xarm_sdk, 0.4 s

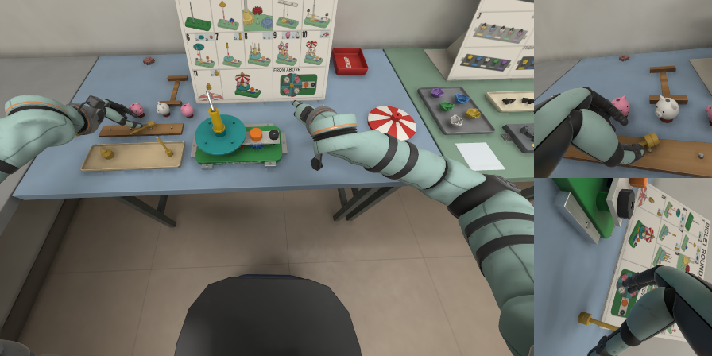R 602 -117 58, 60 -47 -65, 66 75 6, 81, tips 13 -10 103, 20 89 104, 6 90 105. L 600 379 45, 32 -47 -82, -83 -56 0, 19, tips 13 -18 104, 13 -62 105, 5 -37 62. Base. Head 1 46. Camera 213 2 440, 47 1 -88, 2 -100 0
right.set_servo_cartesian([602.4, -116.6, 58.3, 174.7, 49.6, 134.8])
right.set_gripper_position(850)
right.move_thumb(12.5, -10.2, 103.3)
right.move_index(19.7, 89.3, 104.2)
right.move_middle(5.6, 89.6, 105.4)
left.set_servo_cartesian([600.1, 378.9, 45.2, -180.0, -34.9, -55.8])
left.set_gripper_position(200)
left.move_thumb(12.9, -17.6, 104.3)
left.move_index(12.9, -61.7, 105.0)
left.move_middle(5.0, -36.6, 62.2)
base.move(0.0, 0.0, 0.0)
head.move(1.0, 46.0)

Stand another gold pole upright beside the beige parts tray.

right.set_servo_cartesian([602.4, -116.5, 58.2, 174.7, 49.6, 134.8])
right.move_thumb(12.7, -10.3, 103.4)
right.move_index(19.0, 89.5, 104.3)
right.move_middle(5.6, 89.8, 105.4)
left.set_servo_cartesian([599.7, 371.3, 19.3, -180.1, -34.9, -57.7])
left.set_gripper_position(98)
left.move_thumb(13.0, -24.9, 104.3)
left.move_index(13.0, -55.1, 105.1)
left.move_middle(5.5, -36.4, 61.9)
base.move(0.0, -0.1, 0.0)
